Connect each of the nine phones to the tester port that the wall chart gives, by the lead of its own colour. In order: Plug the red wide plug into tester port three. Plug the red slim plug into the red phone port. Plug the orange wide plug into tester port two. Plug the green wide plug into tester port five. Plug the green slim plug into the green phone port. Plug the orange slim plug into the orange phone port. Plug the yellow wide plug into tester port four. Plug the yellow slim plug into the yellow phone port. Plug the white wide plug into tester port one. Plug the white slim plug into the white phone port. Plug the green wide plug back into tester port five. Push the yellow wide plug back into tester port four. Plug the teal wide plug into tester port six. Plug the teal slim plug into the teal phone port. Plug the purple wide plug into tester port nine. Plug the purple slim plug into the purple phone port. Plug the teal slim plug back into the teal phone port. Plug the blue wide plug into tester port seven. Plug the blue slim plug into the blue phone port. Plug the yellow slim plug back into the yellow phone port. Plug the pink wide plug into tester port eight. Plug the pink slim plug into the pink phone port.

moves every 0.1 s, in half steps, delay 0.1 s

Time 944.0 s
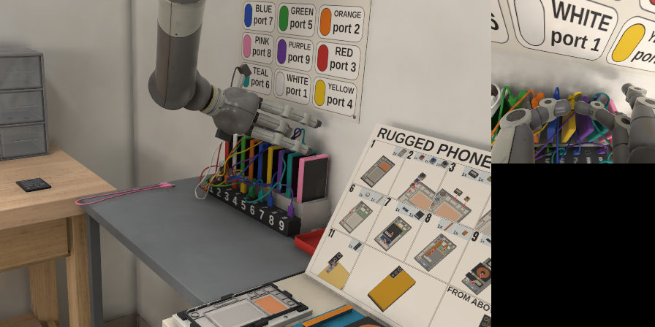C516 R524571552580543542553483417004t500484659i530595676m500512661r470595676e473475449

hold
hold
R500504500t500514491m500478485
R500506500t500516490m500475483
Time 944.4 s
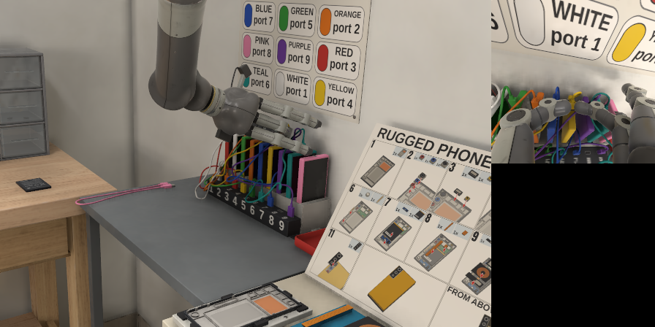C516 R524571552580543543553483417004t500485659i530595676m500512661r470595676e473475449

Rt500517489r500499500
R502508501
R503510500m500474482
R501512498
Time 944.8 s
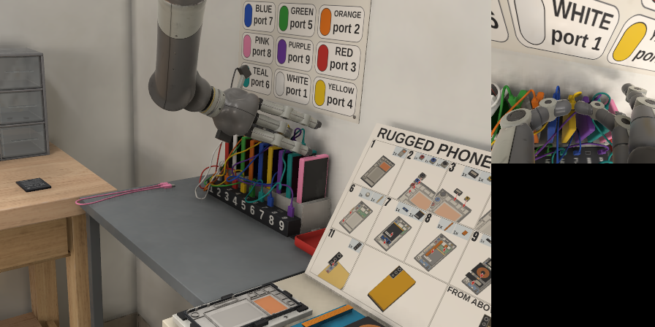C516 R524571552580543543553483417004t500485659i530595676m500512661r470594676e473476450

R501514498
hold
R500514500
hold
hold
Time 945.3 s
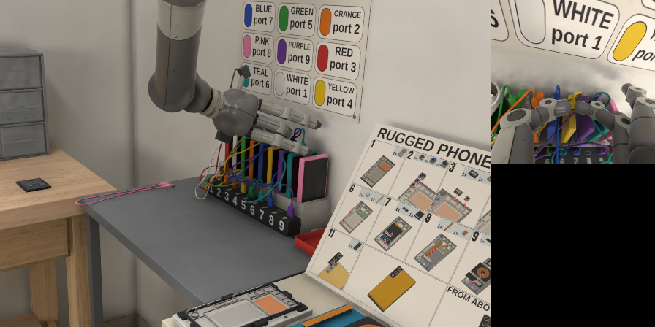C516 R524572552580542543553483417004t500485659i530595676m500512661r470594676e473476450

hold
hold
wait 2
R503516500
hold
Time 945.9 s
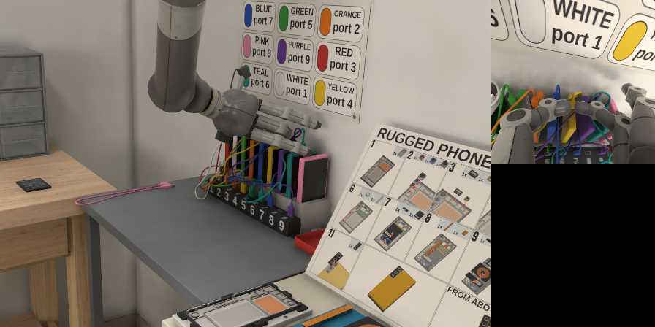C516 R524572552580542543553483417004t500485659i530595676m500512661r470594676e473476450

R500516500
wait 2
Rm500475483
R500512500t500512492i500507497m500481488r500508497
Rt500502497i500520489m500495495r500515493
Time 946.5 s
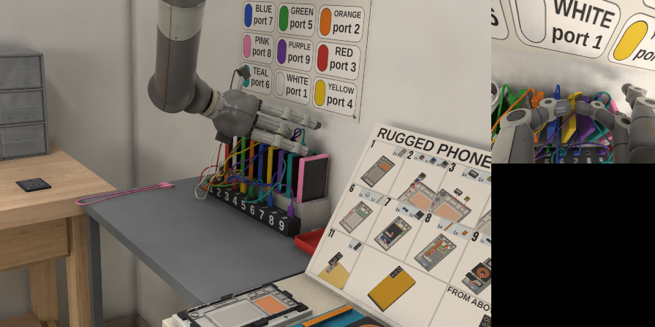C516 R524572552580542543553482417004t500485659i530595676m500512661r470595676e473476450

Rt500495500i500522486m500505499r500525484
Rt500494500i500522484m500507500r500520486
R502502501t500493500m500508501r500515489
R502488501499500502500m500504501e500494494
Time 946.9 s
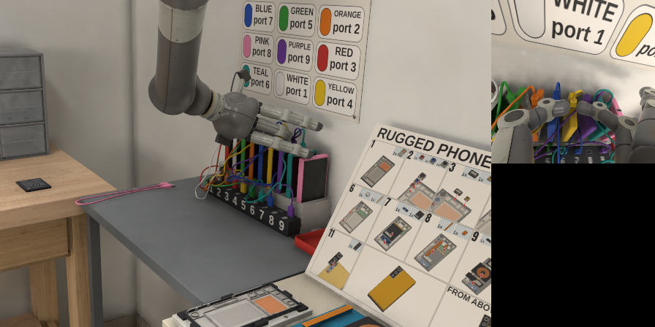C516 R524573552580543542553483417011t500482657i530620660m500517660r470619661e473477450

R502480501499500504500t500496500m500501500r500503497
R503482500498502509500t500497501m500499500
R504488501497500513500
R509492505496500517500t500500501
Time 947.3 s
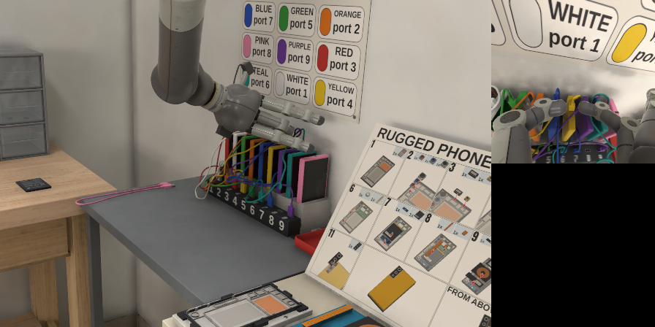C516 R525570552578547541554484417018t500477657i530625657m500519660r470624657e473474449

R512496505495500522500t500501501
R509498505494500519500
R506498505497500516500t500502500
R505498504498500509500
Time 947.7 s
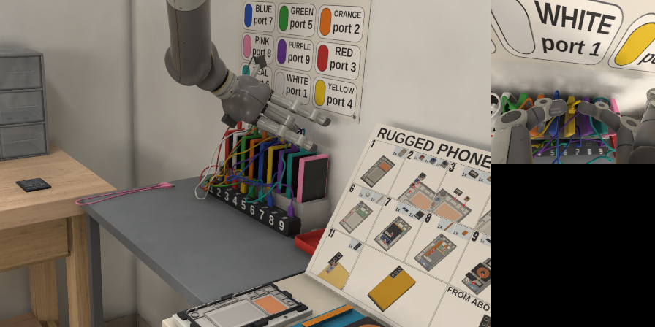C516 R526569553570559540556489418017t500478658i530625657m500519660r470624657e471467449

hold
R503500500499500502500
hold
hold
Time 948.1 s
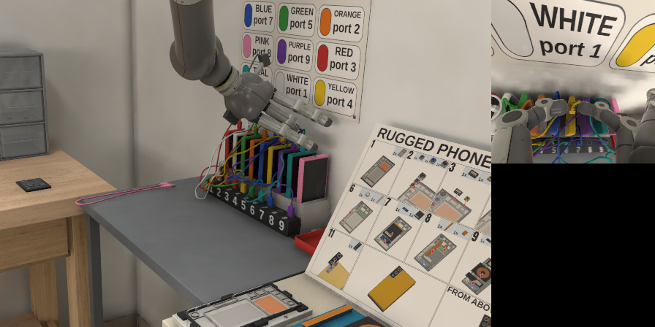C516 R527569553568562539556490418016t500479658i530625657m500519660r470624657e470465449

Rt500504500m500496500
R502502501m500495500
Rt500504500m500495500
Rt500504500m500496500
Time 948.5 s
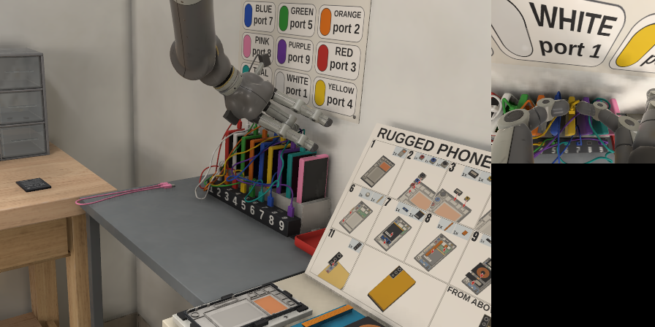C516 R527569554568561539556490418010t500482658i530625657m500515660r470624657e470465450

R503502500t500502498i500498502m500494497r500498502
Rt500507496i500493506m500488493r500496504
Rt500509495m500485491r500493506
R502502501t500507497i500492506m500490495r500492506
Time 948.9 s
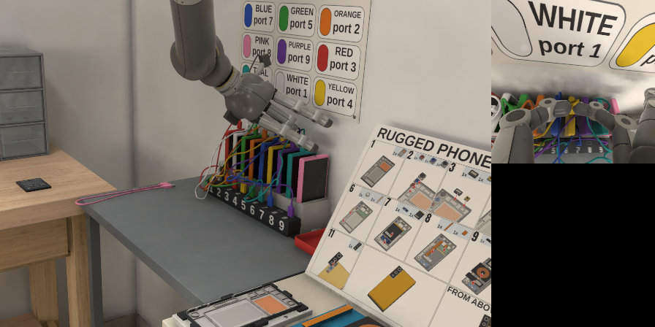C516 R527570553568561539556490418000t500486656i530621660m500508657r470622659e470465450

R502502501t500504499i500492506m500494498r500492506
R502504501t500501501i500492506m500499501r500492506
R502508501t500500501i500492505m500500501r500492505
Ri500492505m500500501r500492505
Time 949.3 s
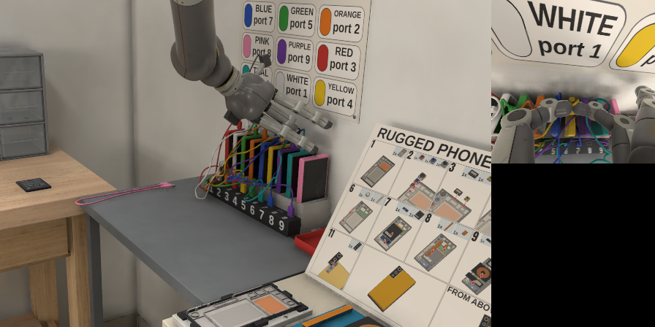C516 R527570554568561539556490418000t500487657i530612667m500508658r470612667e470466450

R501510498i500497501m500500501r500497502
Ri500504498m500500501r500503498
R501512498t500500501i500508495r500507496
R501512498i500509494m500501501r500508495
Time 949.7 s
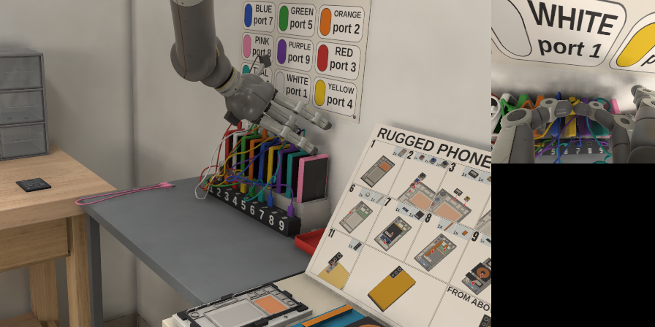C516 R527570554569561539556490418000t500486657i530610668m500509659r470609668e470466450

R503514497i500507495r500507495
Ri500506496r500505496
R501514498i500504497r500505496
Ri500502498
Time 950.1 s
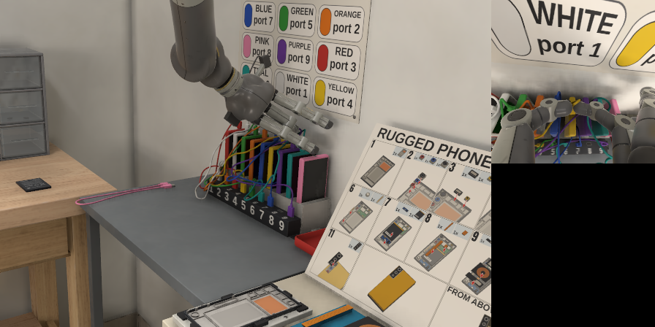C516 R527570553569561540556490418000t500487657i530619662m500510659r470618663e470466450

Rt500499501i500503498r500503498
hold
Rr500501499
Rr500501499
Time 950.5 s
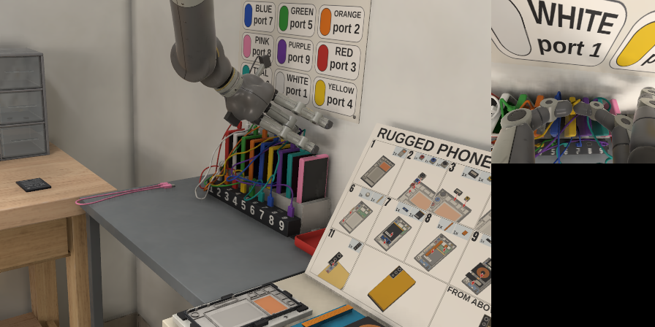C516 R527570553569561540556490418001t500486657i530620661m500510659r470622660e470466450

R501512498
R501510498i500502498r500501499
R503508497502506501500
R503508497503510503500
R501510498503512503500
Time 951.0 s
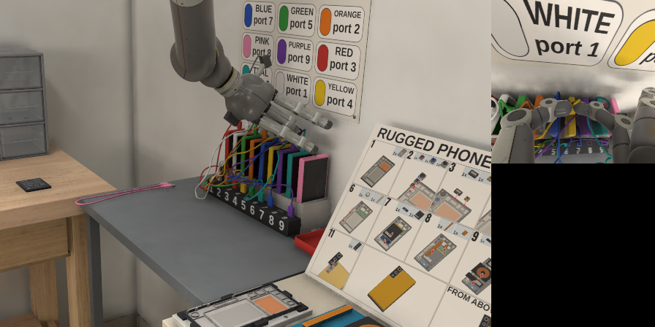C516 R527570553569561538554491416001t500486657i530620661m500510659r470622659e470466450

R503510497502510501500
R503508497500506503500
hold
R501510498500502500500
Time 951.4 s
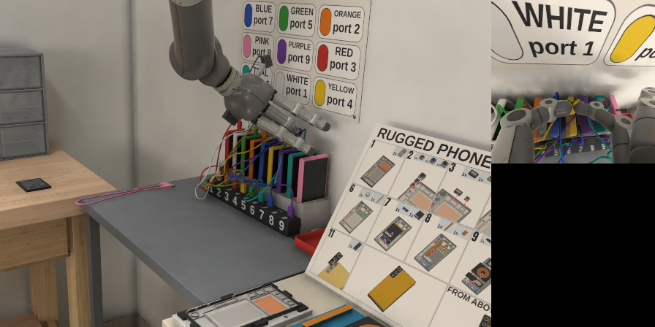C516 R527570553570562535549493413001t500486657i530620661m500511659r470622659e470466451

hold
hold
hold
R501510498500502503500
R501510498500504503500
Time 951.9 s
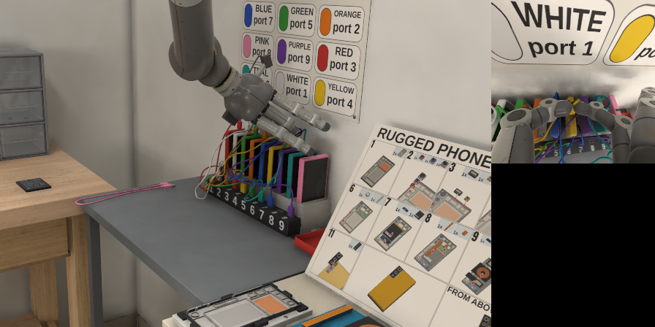C516 R527570553571561535549493413001t500486657i530620661m500511659r470622659e470466452

R500510497502504501500
R500512497503504503500
hold
R501514498499502502500
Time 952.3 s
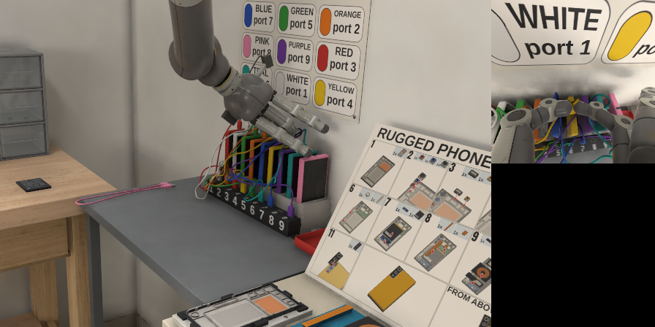C516 R527570553571562534546496411001t500486657i530620661m500510659r470622659e470467452

R501516498e504514501
hold
R500518497
hold
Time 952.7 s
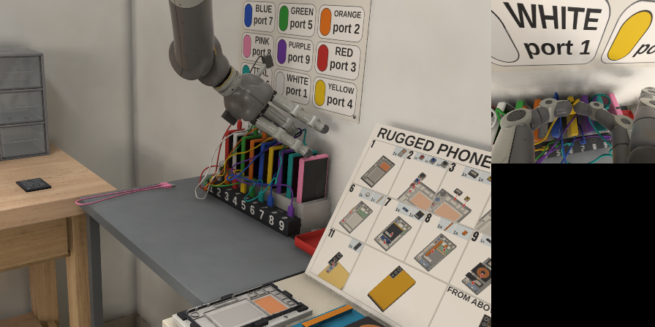C516 R527570553571562534546496411001t500486657i530620661m500510659r470622659e470467452

hold
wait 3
R500518497
R501518496
R502520494
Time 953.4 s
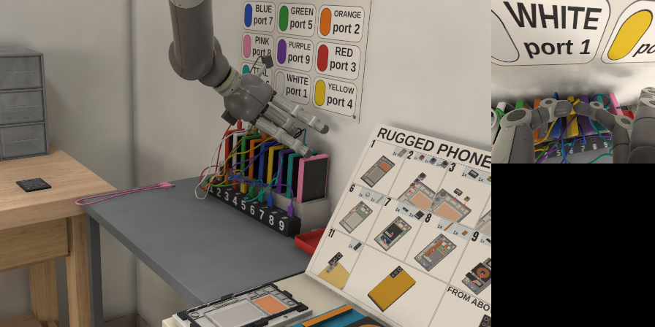C516 R527570553571562534546496411001t500486656i530620661m500510659r470622659e470468452

hold
hold
R501522496
hold
R501524496
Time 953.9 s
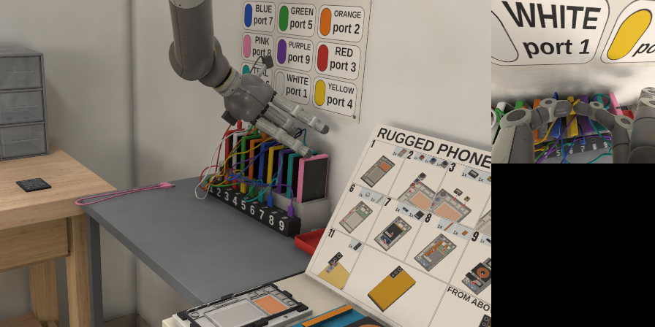C516 R528570553571562534546496411001t500486656i530620661m500510659r470622659e470468451

hold
hold
Rt500500501r500499501
R502524494499502502500i500502498m500499500r500498502
R501524493499506502500r500497502
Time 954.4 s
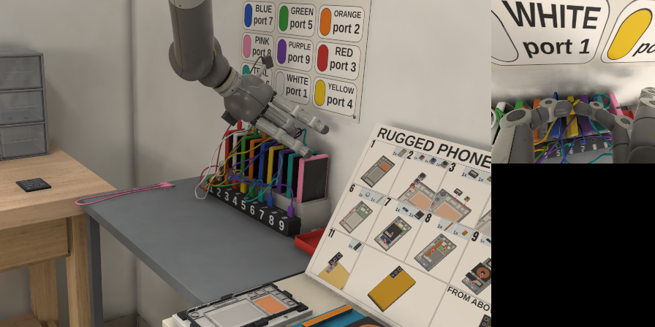C516 R528570553571562534546496411001t500486656i530620661m500510659r470622659e470468451

R500524494499508502500t500501501i500501499r500497502
R501522496497510500500i500501499m500498500r500497502
R501518496497508500500i500501499r500496503
R503520497m500499500r500496503
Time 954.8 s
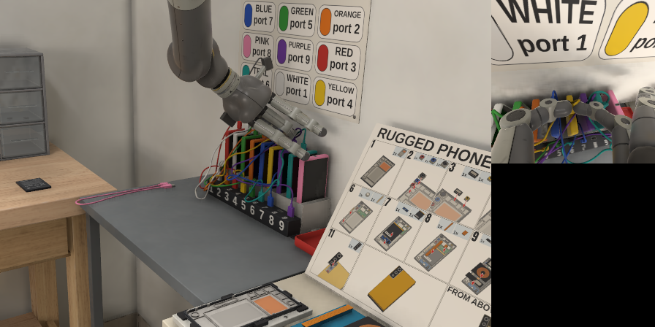C516 R527571552573562530541496409000t500486656i530618663m500510659r470619662e470468453

R503520497499502502500
Rr500499501
Rt500500502i500504496r500501499
Ri500505496r500502498
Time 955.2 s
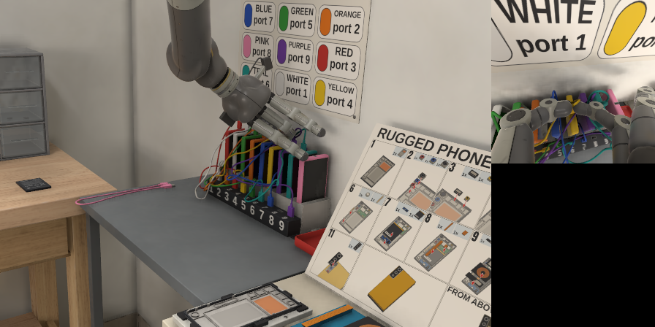C516 R527571552573562529540496408000t500486656i530616665m500510659r470615664e470468454

Rm500500501r500503498
R503516497r500503498
R501508498t500498502i500504496m500502501r500504497
R500504500t500496502i500504496m500504501r500505496
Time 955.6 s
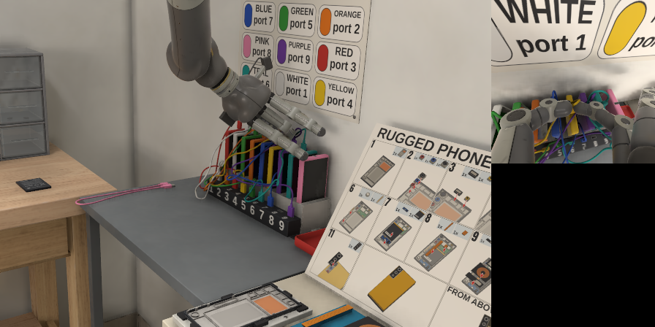C516 R527571552573562529540496408001t500486656i530620661m500510659r470619662e470468454

R502502501t500496502i500505496m500505501r500506495
Rt500495502i500503497m500504500
Ri500505496
R496502499t500496502
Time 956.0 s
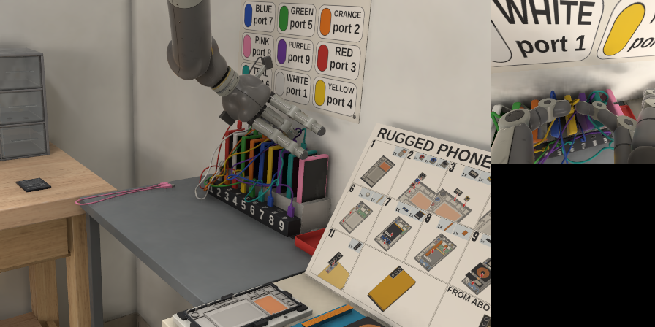C516 R527571552573562529540496408008t500484657i530622659m500515660r470624657e470467454

R487496491t500496502
R477488483e499484483
R471478478499496502500t500498501e497474473
R464472474497490503500t500501500e492460464
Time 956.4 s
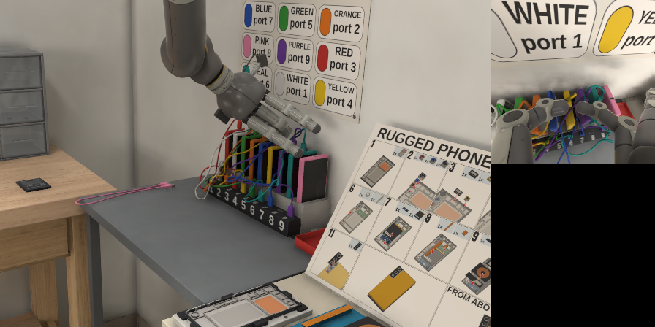C516 R524569549573562529540496409012t500480658i530625657m500516660r470625657e470465452

R452464470496484505500e485446453
R446464467493474508500e479438448
R444474473487462510500e476440445
R444486479481454510500e474444451
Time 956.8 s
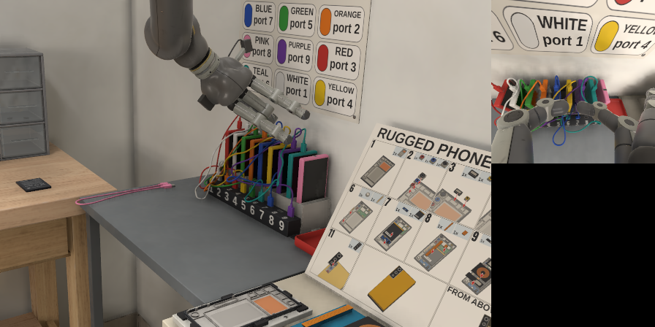C516 R513561543565567537555494417011t500481658i530625657m500516660r470625657e466454442

R443492483480450511500e468442464
R442492485480450511500
R445494484481452510500
R451496487484456510500
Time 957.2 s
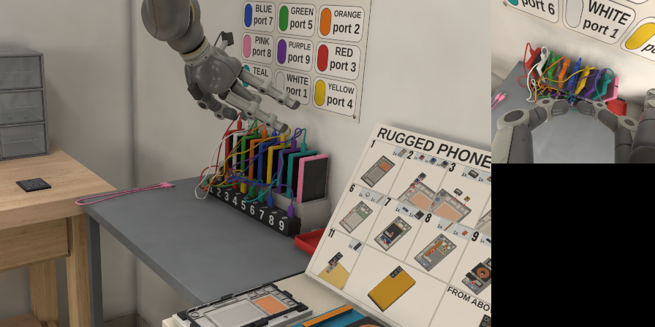C516 R500560539544577546582487443011t500481658i530625657m500516660r470625657e459441435

R462496491488468508500
R474496496491478508500e455454540
R480498496492482506500
R484498497493484502500e497496495
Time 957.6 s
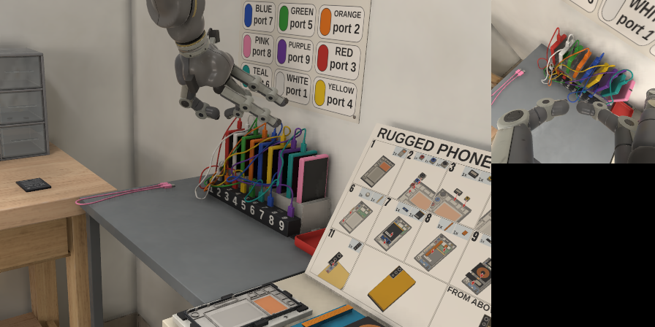C516 R492559537529583548593488464011t500481658i530625657m500516660r470625657e449430440

R481498497493484502500e533528446
R481500492493482505500e539538439
R470500495489474506500e546552434
R456500499485464508500
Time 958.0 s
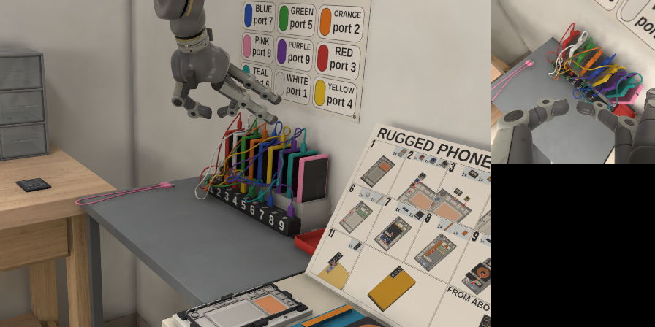C516 R488559536521586546597488478011t500481658i530625657m500516660r470625657e452433434

R452500501484456507500
R448504503482452503500
R444508510481450497500
R442512519481448494500
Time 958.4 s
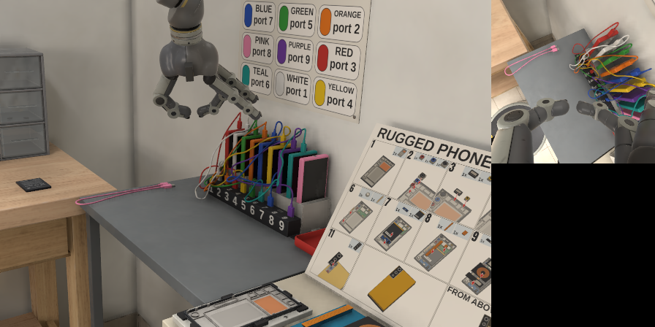C516 R476559536504592539599490513011t500481658i530625657m500516660r470625657e461445424

R444514523481450492500
R448518527479450490500
R450520531479450490500
R454524535482452490500
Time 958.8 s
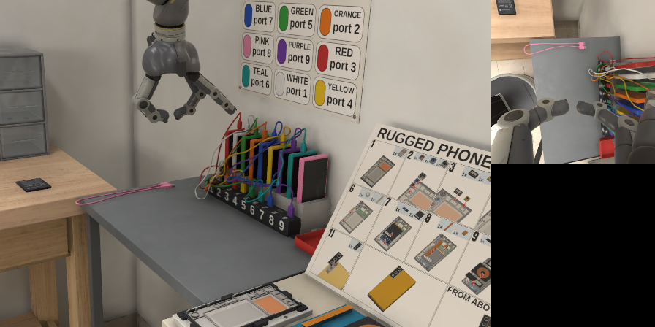C516 R464563541498597525585489552011t500481658i530625657m500516660r470625657e465450434

R460526534485452487500
R464530535487450484500
R470532538493450481500
R475536542494452479500
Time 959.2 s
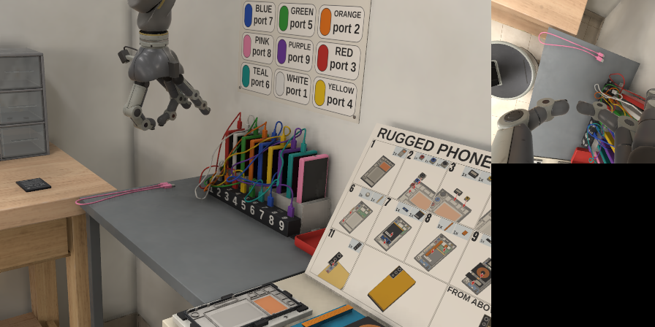C516 R455569549501599514557488581011t500481658i530625657m500516660r470625657e466456450

R481538544495452478500
R482540545497452479500
R483540544497450479500
R486542544497450479500e494540553
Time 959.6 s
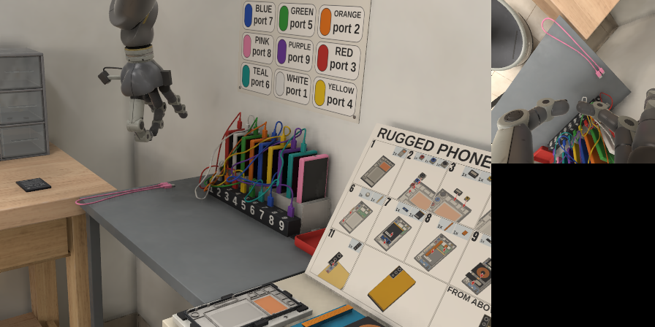C516 R451578559512599512521486597011t500481658i530625657m500516660r470625657e465462464

R488542545498452477500e492540549
R491544545498452477500e491538545
R496550547501452480500e496546536
R504560554506452481500e500560531
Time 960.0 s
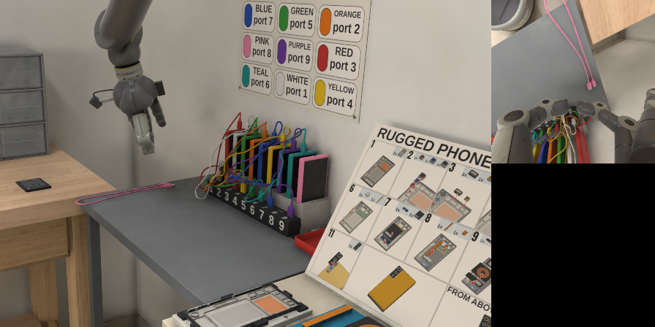C516 R449588569522596516480488597011t500481658i530625657m500516660r470625657e463472476

R512568550509458484500e503564521
R512566542509468487500e503562515
R511558528507478492500e502552510
R507550514e501544508
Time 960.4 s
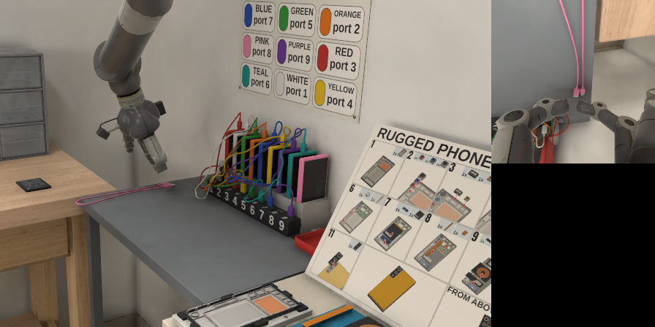C516 R451602579526593527452489587011t500481658i530625657m500516660r470625657e463485482

R507534504
R503516500
hold
R500500497501500498500
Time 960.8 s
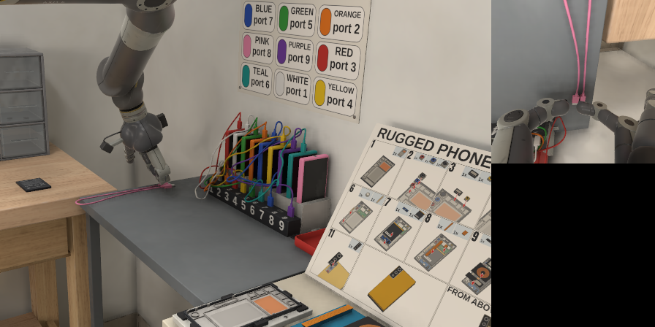C516 R452608581526592528450488586011t500481658i530625657m500516660r470625657e463491483

R501500498
hold
hold
R494510510500504500500t500503500m500497500
R487522518500508500500t500503498i500498501m500496498r500498502
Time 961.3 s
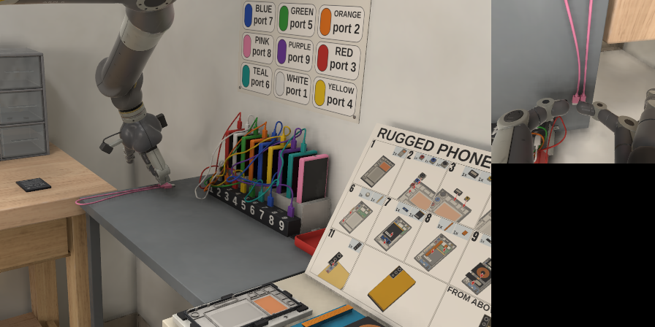C516 R452608580527592529450488586011t500481658i530625657m500516660r470625657e463491483

R485524514500506500500t500503500i500500499m500498500r500499500
R495520506t500503498i500499501m500495498r500498502
R500518500t500501500i500502499m500500501r500501499
R500518500t500502499i500499502m500496499r500499501e501518498
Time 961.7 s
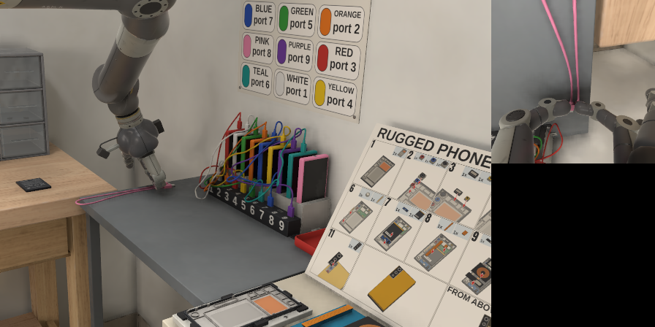C516 R450613583528592527453488588004t500484657i530624657m500512659r470623658e460495487

R500512500t500500501i500500499m500502501r500500499
Ri500500499m500502501r500503497
Ri500502499
Rr500505496
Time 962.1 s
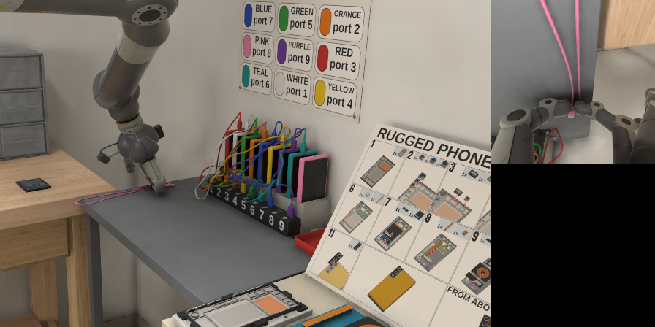C516 R450616583528592528453488588003t500485658i530623658m500512659r470620661e460497487

Rt500504500m500496500r500503497
Rt500505500m500495500
R498502499t500505500m500495500
Rt500504500m500495500
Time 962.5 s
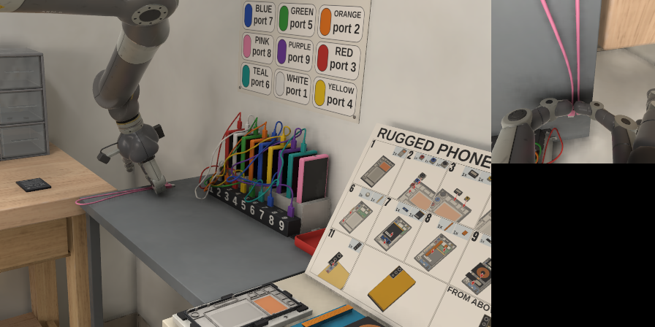C516 R450616583528592528453488588000t500487658i530625657m500510660r470624658e460497487

Rt500504500m500495500
Rt500504500m500494500
Rt500505499
Rt500501499m500497498
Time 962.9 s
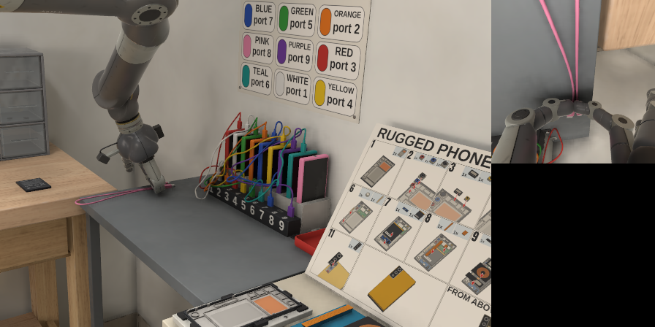C516 R450616583528592528453488588000t500490659i530625657m500508662r470624657e460497487

R501502498t500503497i500497503m500493496r500497503
R505500488500504500500t500504497i500493506m500492495r500493506
R508498475500508500500i500493506r500493506
R509498471500512500500t500504498i500492506m500493496r500492506
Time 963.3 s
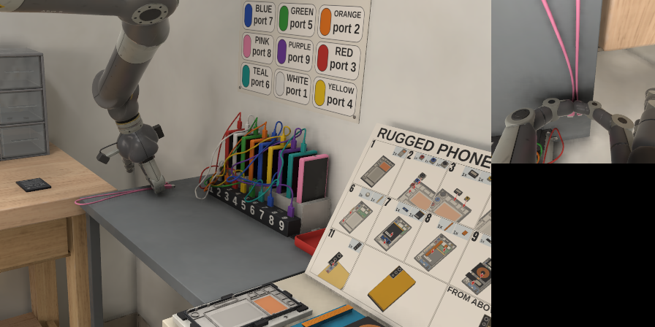C516 R450616582528592527454488588000t500490659i530622659m500508662r470622659e460497487

R508498472500518500500i500492506r500492506
R509498471500520500500i500492506r500492506
R508498470500520500500i500492505r500492505e506494490
R509500471500516500500i500493504
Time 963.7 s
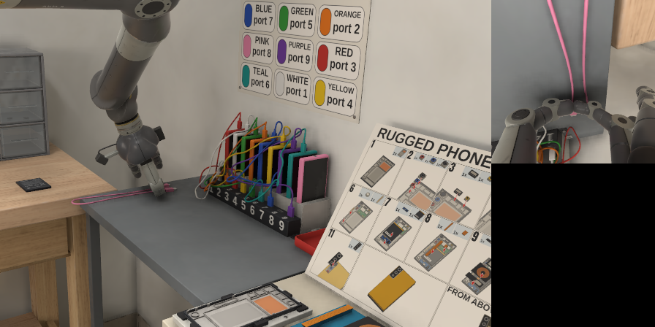C516 R452615575531592524465487593000t500490659i530613667m500508662r470612667e462494485

R508502475497510500500i500495503r500496502
R503502487i500496502r500496502
R501502496500502500500i500497502
R500500500
